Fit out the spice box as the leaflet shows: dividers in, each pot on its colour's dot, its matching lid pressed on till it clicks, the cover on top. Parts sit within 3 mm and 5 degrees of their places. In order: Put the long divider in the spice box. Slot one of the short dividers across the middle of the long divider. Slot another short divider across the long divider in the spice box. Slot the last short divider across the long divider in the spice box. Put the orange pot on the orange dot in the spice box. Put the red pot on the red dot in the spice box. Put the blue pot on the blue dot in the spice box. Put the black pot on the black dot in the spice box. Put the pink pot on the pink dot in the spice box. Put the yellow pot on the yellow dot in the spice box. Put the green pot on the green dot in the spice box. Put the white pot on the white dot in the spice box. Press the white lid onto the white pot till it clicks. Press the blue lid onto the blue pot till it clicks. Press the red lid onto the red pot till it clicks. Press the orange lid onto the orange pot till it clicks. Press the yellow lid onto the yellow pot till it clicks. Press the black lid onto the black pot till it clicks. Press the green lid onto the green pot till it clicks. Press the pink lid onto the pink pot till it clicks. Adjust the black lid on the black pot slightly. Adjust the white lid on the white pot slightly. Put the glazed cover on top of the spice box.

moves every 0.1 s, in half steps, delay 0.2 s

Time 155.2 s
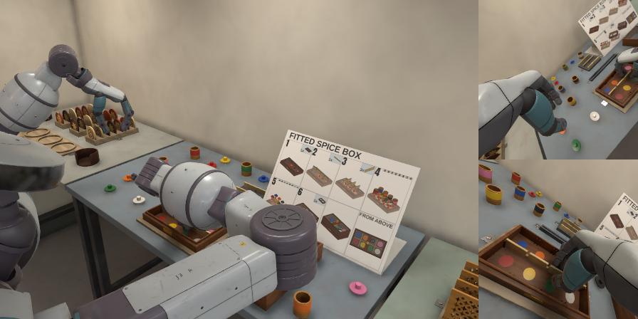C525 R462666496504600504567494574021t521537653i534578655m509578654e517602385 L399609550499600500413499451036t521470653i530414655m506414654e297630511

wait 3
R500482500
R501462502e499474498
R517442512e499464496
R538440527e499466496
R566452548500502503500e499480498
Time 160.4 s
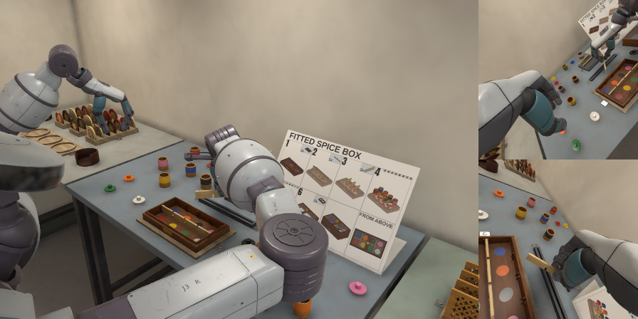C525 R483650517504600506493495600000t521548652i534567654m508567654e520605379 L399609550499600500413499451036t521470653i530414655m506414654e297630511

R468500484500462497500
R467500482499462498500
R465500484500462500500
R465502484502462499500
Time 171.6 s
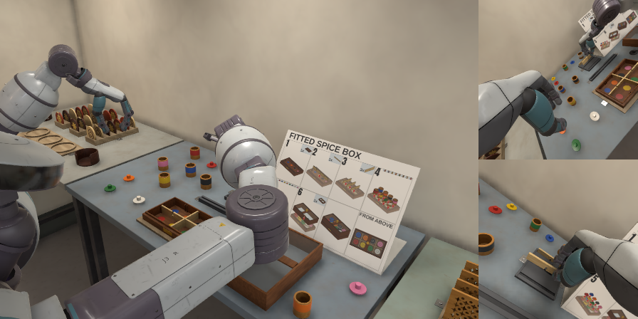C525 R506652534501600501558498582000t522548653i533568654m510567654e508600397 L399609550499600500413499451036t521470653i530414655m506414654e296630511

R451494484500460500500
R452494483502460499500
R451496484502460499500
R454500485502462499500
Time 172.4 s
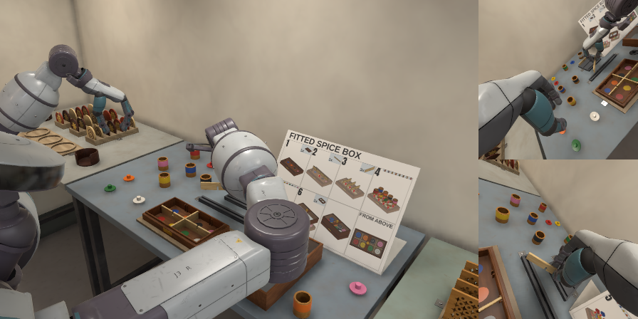C525 R486649528504600505506495600000t522548653i533568654m510567654e514603389 L399609550499600500413499451036t521470653i530414655m506414654e297630511

R454502485499462498500
R452500486500462497500e502514499
R451502484502460499500e502516499
R452500483502460499500
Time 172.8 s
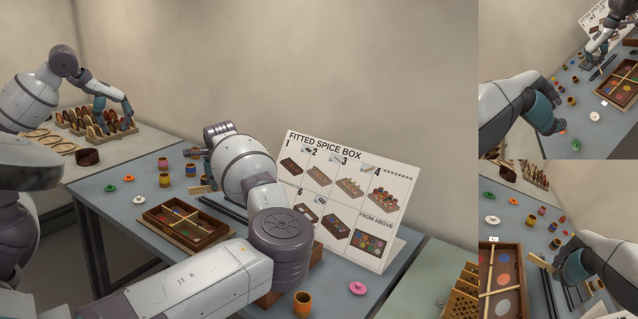C525 R476650524505600506478495597000t522548653i533568654m510567654e515607387 L399609550499600500413499451036t521470653i530414655m506414654e297630511

R454500485502460499500
R452502486500460497500
R452502486499462498500t503527489m497485493
R451504484499462498500
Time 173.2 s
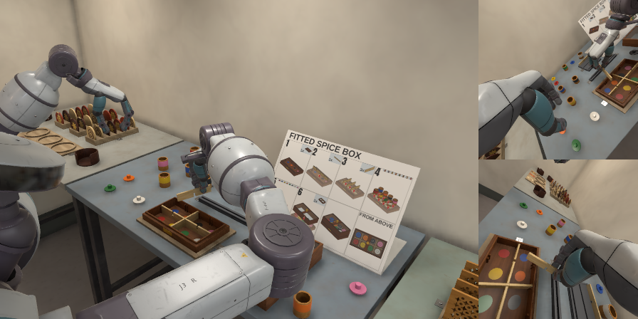C525 R467650521505599509452494587000t522548653i533568654m510567654e515611388 L399609550499600500413499451036t521470653i530414655m506414654e297630511

R447504482502462499500e493506510
R443506480502464499500e494480509
R450508483500476500500e496462508
R462512489500488500500e498462504
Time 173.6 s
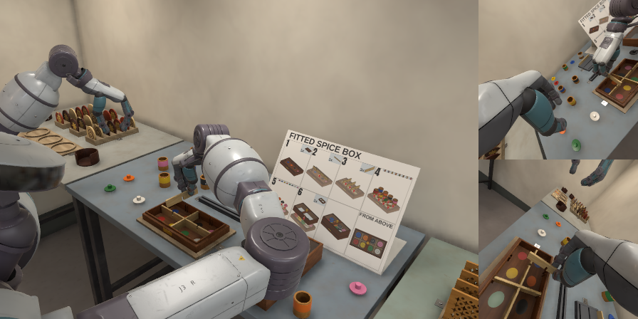C525 R456650518504599511430494571000t522548653i533568655m507566654e513612390 L399609550499600500413499451036t521470653i530414655m506414654e297630511

R481508494500496500500e498476504
R493504498e500490500
hold
hold
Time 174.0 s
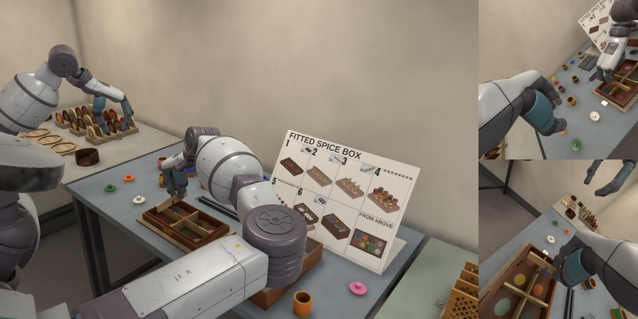C525 R451652516503599511426495567000t521548653i533568655m507566654e513606391 L399609550499600500413499451036t521470653i530414655m506414654e297630511

R502504499498492501500
R502512496498484504500
R502516499498486504500
R503516500
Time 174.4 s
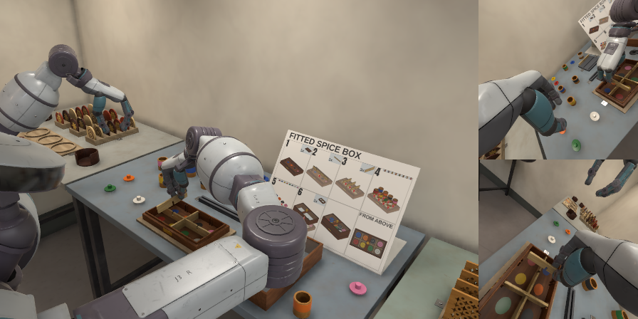C525 R451653516502599511423494563000t521548653i533568655m507566654e513609391 L399609550499600500413499451036t521470653i530414655m506414654e297630511

R500512500
R499512498
R499508498
R499504498
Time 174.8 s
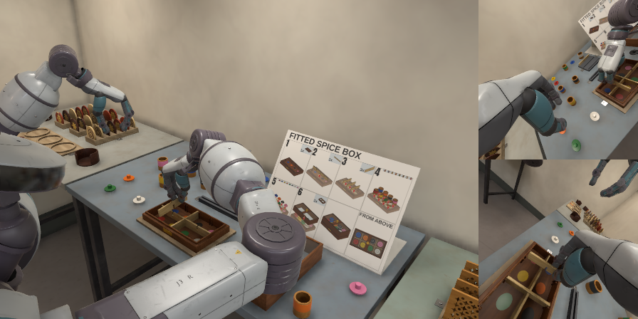C525 R451656515500599510421494561000t521548653i533568655m507566654e512612392 L399609550499600500413499451036t521470653i530414655m506414654e297630511

R496502495
R495502494
R498504497497500502500t502527489i498486494m500487493
R500508500492500506500
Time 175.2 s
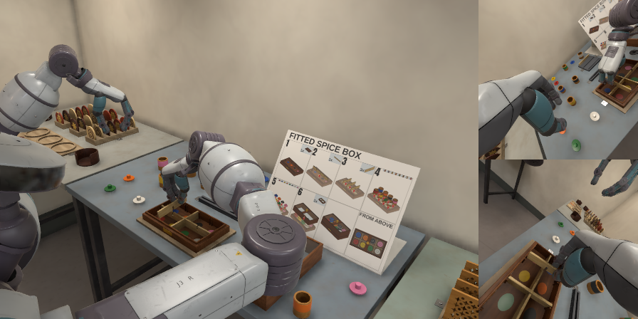C525 R450657515501599510421494562000t521548653i533568655m507566654e513612391 L399609550499600500413499451036t521470653i530414655m506414654e297630511

R502510503490500507500
R502512503492500506500
R502512503495500506500
R502512503
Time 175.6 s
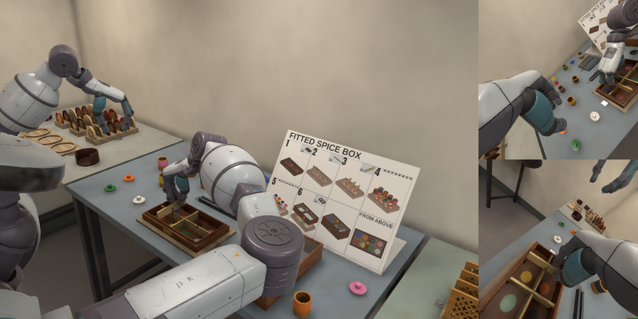C525 R451658515496600505422494562000t521548653i534568654m508566654e511614393 L399609550499600500413499451036t521470653i530414655m506414654e297630511

R502516503498500501500e497504502
R501520502
R500522500
R500522500
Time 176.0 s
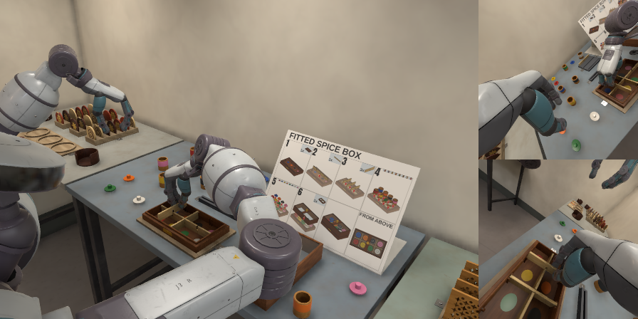C525 R451661515495600504422494562000t522548653i534568654m508566654e511616393 L399609550499600500413499451036t521470653i530414655m506414654e297630511

R500518500
R500514500
R500510500
hold
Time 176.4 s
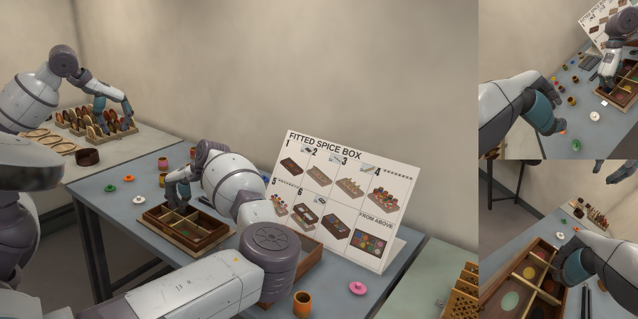C525 R451665515495600503422494562000t521548653i534568654m508566654e511618393 L399609550499600500413499451036t521470653i530414655m506414654e297630511

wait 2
Rt501514495i498493497m500493496
Rt499500500i500499500m500499500
R500506500t500499500i500501500m500501500
hold
Rt500500499i500501500m500501500
Ri500501500m500501500
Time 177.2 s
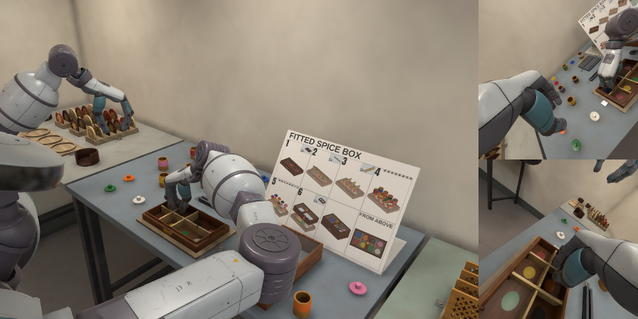C525 R451666515495600504422494562003t521545653i534569655m508568655e511619393 L399609550499600500413499451036t521470653i530414655m506414654e297630511

Rt500496500i500505500m499505500
Rt500491500i500510499m500511499
Ri500508500m501509500
Rt500495500i500504500
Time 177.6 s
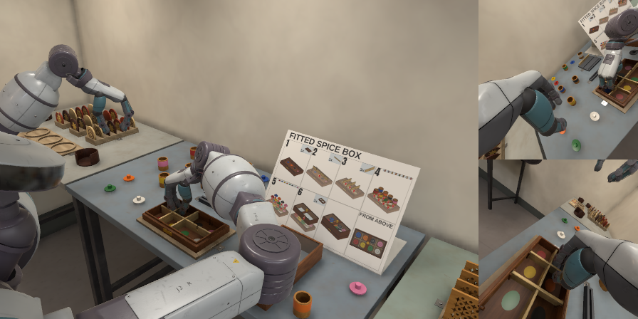C525 R451666515495600504422494562011t521542653i534574654m507573654e511619393 L399609550499600500413499451036t521470653i530414655m506414654e297630511

Rt500499500
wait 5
R500482500
R504464502
R515444506500504500500e501464502
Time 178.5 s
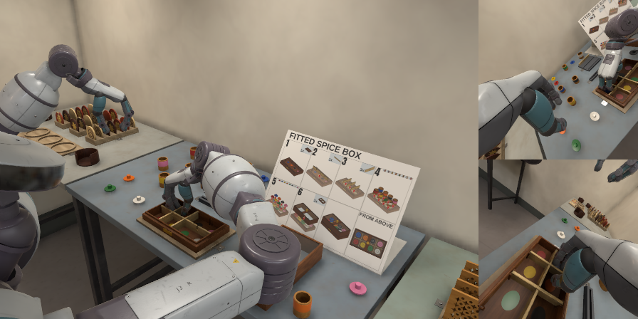C525 R451666515495600504422494562021t521537653i534578654m509578655e511619393 L399609550499600500413499451036t521470653i530414655m506414654e297630511

R530442513498508501500e503446498
R547450520498520501500e507444492
R558472524498532501500e509458488
R561486524499538498500
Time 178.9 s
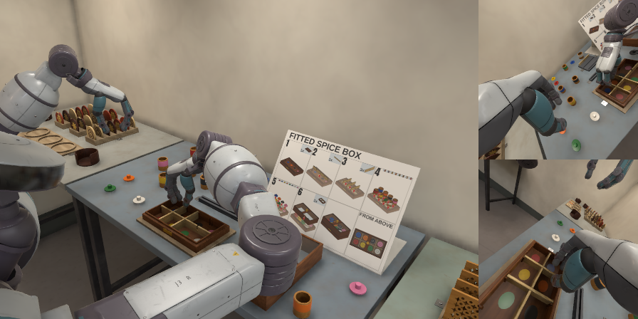C525 R455655517495600503424494565021t521537653i534578654m509578655e511609393 L399609550499600500413499451036t521470653i530414655m506414654e297630511

R557492522499538498500
R552496519499538498500
R550496520500538500500e506466491
R550496520500538500500
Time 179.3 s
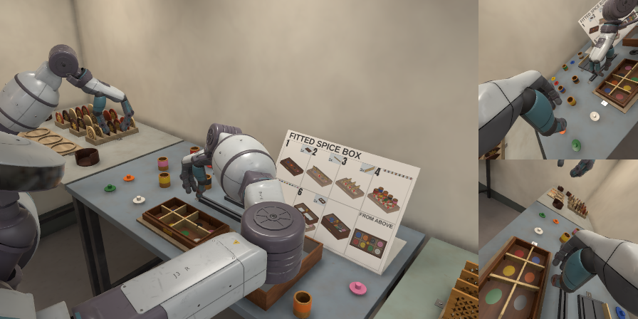C525 R466652522495600503444495582021t521537653i534578654m509578655e513604391 L399609550499600500413499451036t521470653i530414655m506414654e297630511

R550496520499540498500
R550500520499540498500
R550498523499538498500
R550502520499538498500
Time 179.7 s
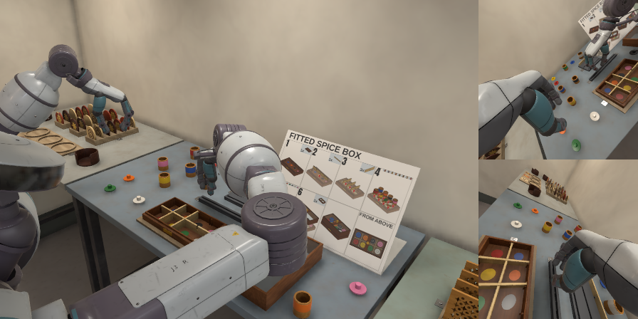C525 R477652526496600503468496595021t521537653i534578654m509578655e513597390 L399609550499600500413499451036t521470653i530414655m506414654e297630511

R550500520499538498500e495494506
R548500521499538498500e494510509
R548502521499538498500e494522512
R551502522499540498500e491514514
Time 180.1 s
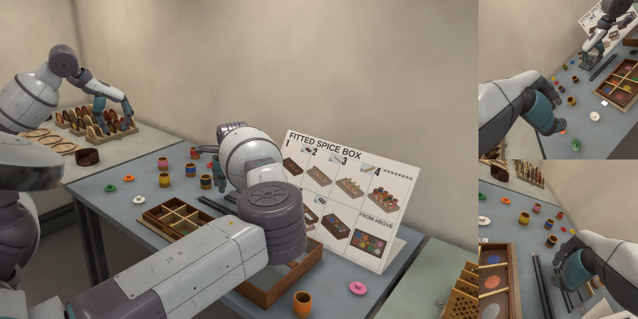C525 R487652530497600502495498600021t521537653i534578654m509578655e511595391 L399609550499600500413499451036t521470653i530414655m506414654e297630511

R550502520499540498500e488504517
R550500520499538498500
R548502521499538498500
R551504522499538498500e479502526
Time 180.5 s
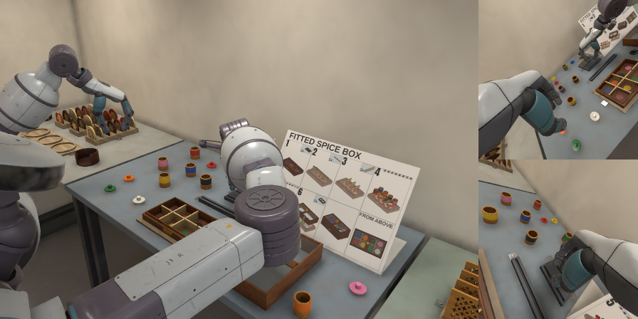C525 R497652535498600502522499597021t521537653i534578654m509578655e509597395 L399609550499600500413499451036t521470653i530414655m506414654e297629511

R550506520498538497500e477514530
R550508520498540497500e472514533
R550508523499540498500e466504538
R555514524499536498500
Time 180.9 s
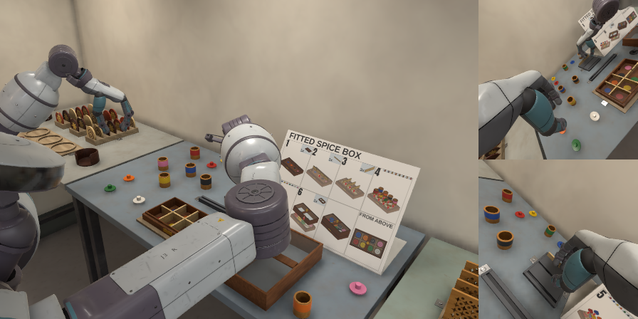C525 R508653539499600501547500588021t521537653i534578654m509578655e504598401 L399609550499600500413499451036t521470653i530414655m506414654e297630511

R556520525499530498500
R546530518499520498500
R527532512
R511522504
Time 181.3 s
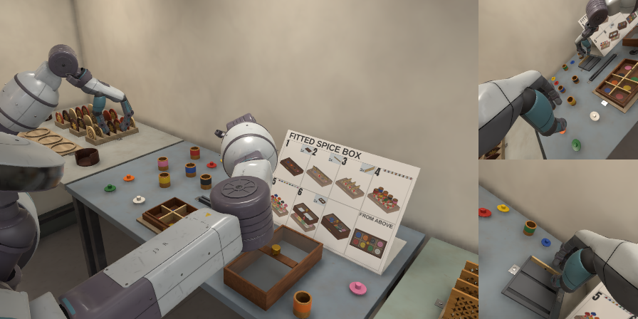C525 R519655544498600501567501574021t521537653i534578654m509578655e497601409 L399609550499600500413499451036t521470653i530414655m506414654e297630511

hold
R499500498
hold
R500504500t500501500i500499500m500498500
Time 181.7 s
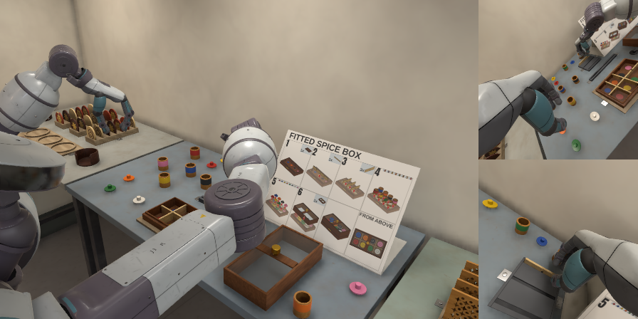C525 R521659545499600500568500573021t521537653i534578654m509578655e496602409 L399609550499600500413499451036t521470653i530414655m506414654e297630511

R500516500t500504500i500496500m500495500
R500528500499500498500
R498532501t500504500i500496500m500494499e498528501
R498526501t500503500i500496500m500495499e500530500
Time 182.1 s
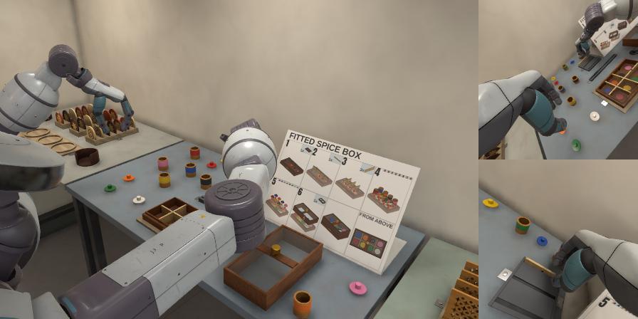C525 R521661545499600500568500573016t521539653i534576654m509575655e496604410 L399609550499600500413499451036t521470653i530414655m506414654e297630511

R500518500t500503500i500496500m500495500
Rt500503500i500495500m500496500
Rt500503500i500495500m500496500
Rt500504500i500495500m500496500
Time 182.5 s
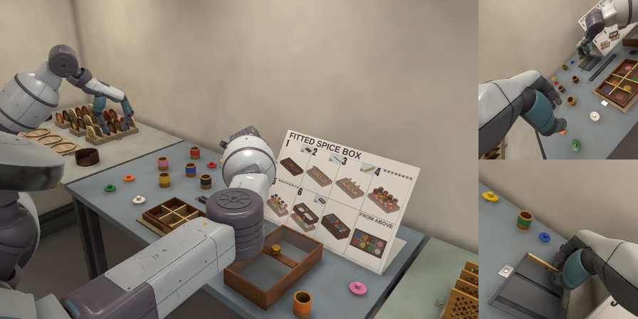C525 R521665545500600500568500573007t521543653i534571654m509569654e496608410 L399609550499600500413499451036t521470653i530414655m506414654e297630511

Rt500499500i500499500m501500500
Rt501510497i498496498m500496498
Rt502521492i497492496m499491495
Rt503528489i497488495m498487493
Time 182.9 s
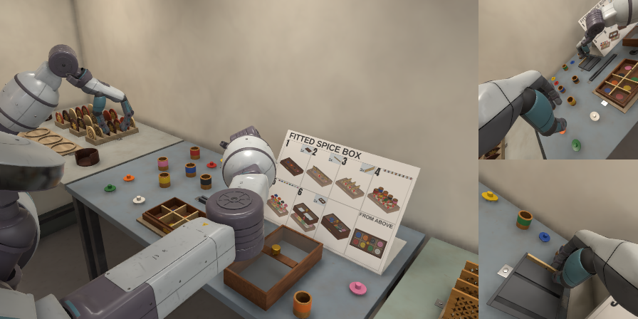C525 R521665545500600500568500573004t521544653i534568655m509568655e496608410 L399609550499600500413499451036t521470653i530414655m506414654e297630511

R500496500i498488495
R500482500i498487495m498486493
R499466498
R490444490500496500500
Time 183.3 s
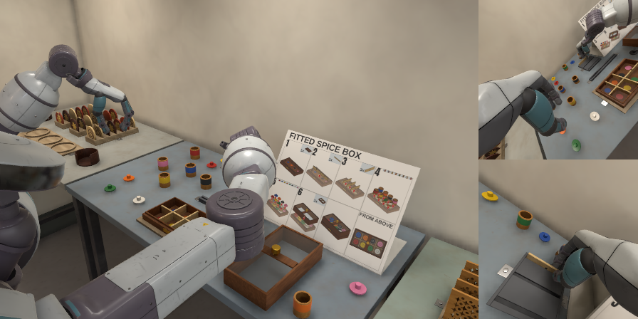C525 R521665545500600500568500573000t521548652i533567654m509567654e496608410 L399609550499600500413499451036t521470653i530414655m506414654e297630511

R477432480502490499500
R468442467502478499500e547468452
R460466460502468499500e552478443
R462484459502462499500
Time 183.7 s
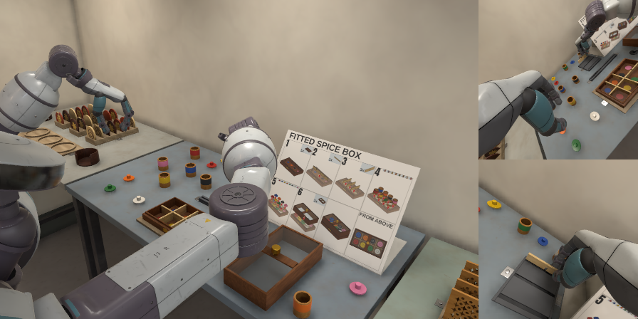C525 R518654542501600501565499576000t521547652i534567654m507567654e501602404 L399609550499600500413499451036t521470653i530414655m506414654e297630511

R461492462500460500500
R462498463500460500500
R461496464500460500500
R462498463502460499500
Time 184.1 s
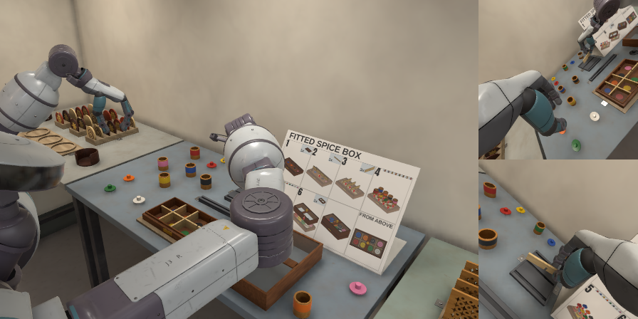C525 R510650534502600502543497590000t521547652i534567654m507567654e511601393 L399609550499600500413499451036t521470653i530414655m506414654e296630511

R461498462502460499500e530512457
R462500463502460499500e525512464
R462502463500460500500e522514466
R462502463500460500500
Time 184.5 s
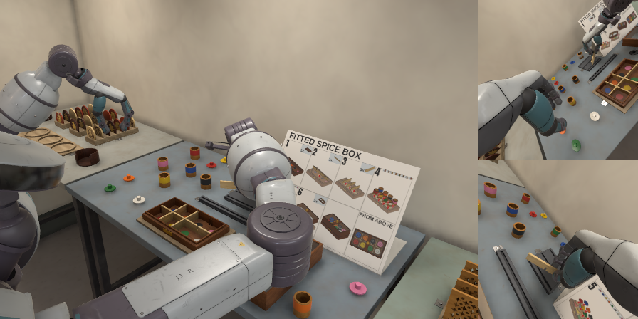C525 R503649527504600504516495599000t521547652i534567654m507567654e517604384 L399609550499600500413499451036t521470653i530414655m506414654e297630511

R461504462500460500500
R462500463502460499500
R462502463502460499500
R462502463502458499500
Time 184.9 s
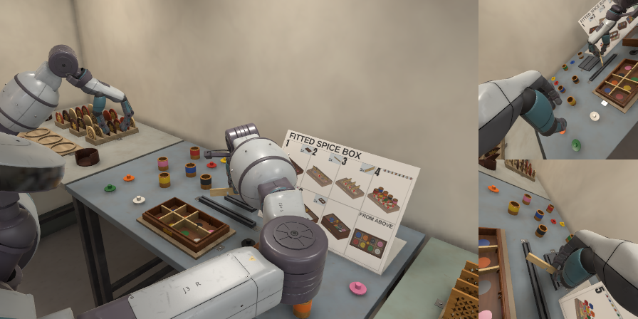C525 R495649519504600506488495599000t521547652i534567654m507567654e521608378 L399609550499600500413499451036t521470653i530414655m506414654e297630511

R462504463499458498500e508520484
R462502463499460498500e506516485
R461504464499460498500e504520489
R461504464500460500500e503524490
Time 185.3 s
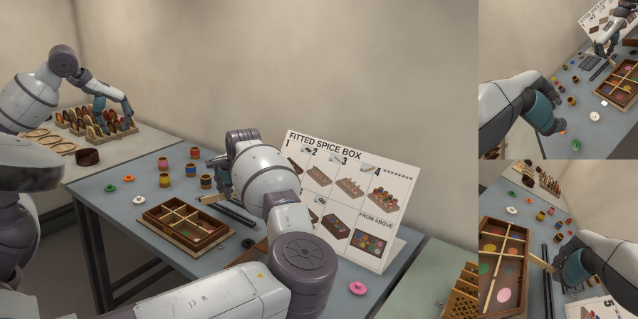C525 R488649511505600508461494592000t521547652i534567654m507567654e523612374 L399609550499600500413499451036t521470653i530414655m506414654e297630511

R461504462500460500500
R459506458502462499500
R456510455500464497500
R460512463500474500500
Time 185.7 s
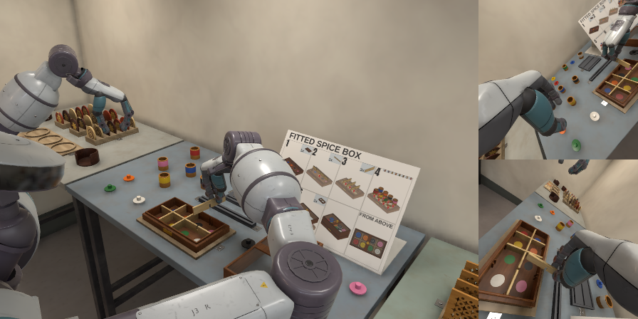C525 R480650504504599510437494578000t521547652i534567654m507567654e524616372 L399609550499600500413499451036t521470653i530414655m506414654e296630511

R470514473498486501500
R484512485e504502492
hold
hold
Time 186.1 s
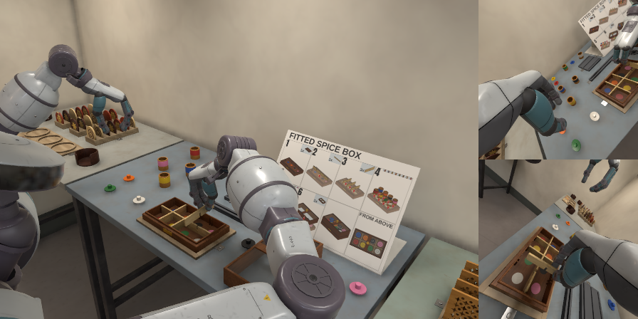C525 R473652497503599512426494567000t521547652i534567654m507567654e524619369 L399609550499600500413499451036t521470653i530414655m506414654e297630511

hold
R500506500497498500500
R498510501494496499500t502525490
R498512501
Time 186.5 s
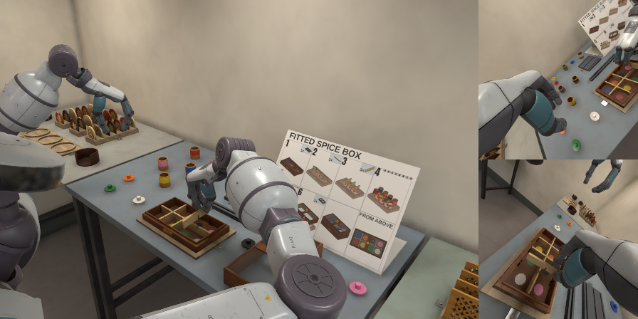C525 R472652496503599511426495567000t521547652i534567654m507567654e524619370 L399609550499600500413499451036t521470653i530414655m506414654e297630511

R498512501
R500512500
R500512500
R499508498
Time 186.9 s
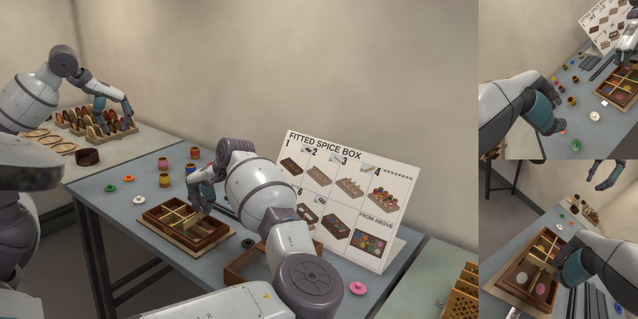C525 R472655496503600509425496566000t521547652i534567654m507567654e524620371 L399609550499600500413499451036t521470653i530414655m506414654e297630511

R498506497
R496502495
R496502495
R498504497498500504500
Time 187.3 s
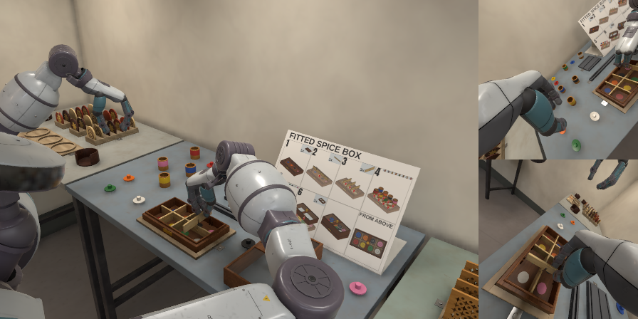C525 R472656496503600509425496566000t521547652i534567654m507567654e524621370 L399609550499600500413499451036t521470653i530414655m506414654e297630511

R500506500495500506500
R501510502492500509500
R502512503490500507500
R502514503494500505500
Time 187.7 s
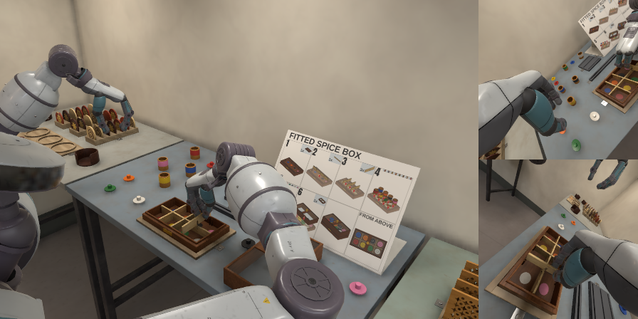C525 R471657495500600507425496566000t521547652i534567654m507567654e523622371 L399609550499600500413499451036t521470653i530414655m506414654e297630511

R502512503497500502500
R502514503498500501500
R501518502
R501524502
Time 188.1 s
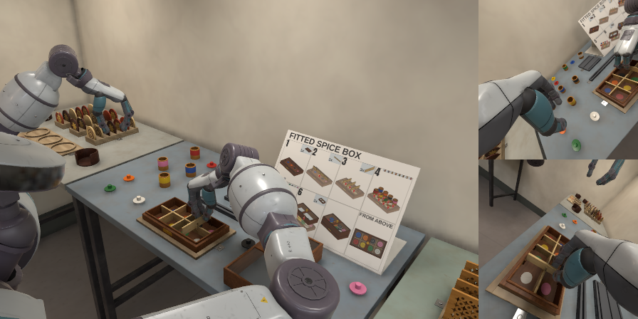C525 R472659496497600503425496566000t521547652i534567654m507566654e523624373 L399609550499600500413499451036t521470653i530414655m506414654e297630511

R501522502
R500520500e500506497
R500516500e500502497
R500510500
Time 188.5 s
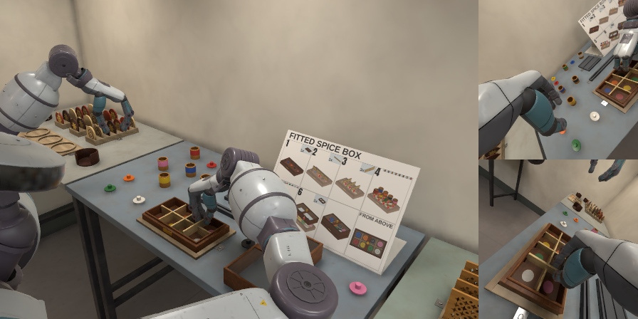C525 R472664496497600502425496566000t521547652i534567654m507566654e522626372 L399609550499600500413499451036t521470653i530414655m506414654e297630511

hold
hold
Rt501513496i498493498m500493497
Rt501500500i500499500m500499500
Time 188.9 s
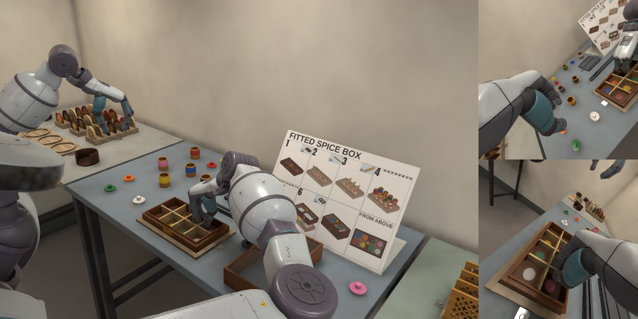C525 R472665496497600502425496566000t521547652i534567654m507566654e522626372 L399609550499600500413499451036t521470653i530414655m506414654e297630511

R500504500t500499500i500501500m500501500
hold
Rt500500499i500501499m500501499
Ri500501500m500501500
Rt500496500i500506500m500506500
